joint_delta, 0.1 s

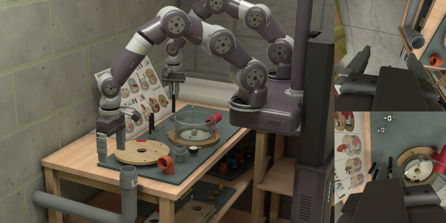R joints -7 40 19 85 -11 35 89, 514 -154 162, 5 -11 -99, -96 -30 -1, 13. L joints 43 44 9 87 0 40 -43, 398 504 179, 0 0 -100, 0 -100 0, 94. Torso joints 803. Base. Camera -494 1801 876, 44 -83 -34, -88 -47 0

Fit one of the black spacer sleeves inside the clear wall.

R505404506580506511444487 B500500500
